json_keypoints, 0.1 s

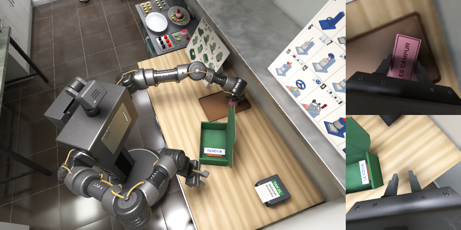R 587 -72 153, 47 10 -88, 21 -98 0, 29. L 637 541 24, -2 34 -94, 100 6 0, 58. Base. Camera 629 -353 1183, -25 48 -84, 94 33 -9
{"right": {"points": [531.0, -83.9, 258.1, 582.4, -48.4, 152.8, 592.5, -95.8, 152.9]}, "left": {"points": [640.3, 500.5, 136.4, 676.2, 543.7, 23.5, 598.7, 539.1, 23.8]}, "base": [0.0, 0.0, 0.000]}

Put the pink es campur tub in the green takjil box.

{"left": {"points": [640.3, 500.1, 139.4, 674.4, 543.1, 26.4, 600.8, 538.8, 26.7]}}
